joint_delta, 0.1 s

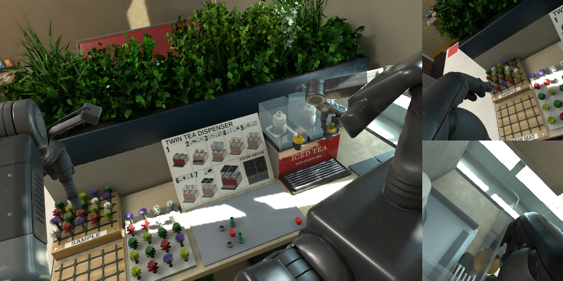R joints 112 53 -124 92 74 -98 131, 473 -439 1018, 0 -1 -100, -11 -99 1, 22, tips 17 21 125, 14 72 126, 7 45 69, -10 41 62, -22 41 56. L joints 10 114 21 94 111 -80 12, 378 463 1313, 0 0 -100, -100 0 0, 96, tips 15 12 123, 21 -106 124, 4 -106 125, -13 -107 122, -28 -104 102. Torso joints 345. Base. Camera -143 393 1670, 74 -36 -56, -51 -85 -13

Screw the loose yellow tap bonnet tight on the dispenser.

R500500500500500500500499t486502500i514498500m500500499r500500499l500500500 B500500500
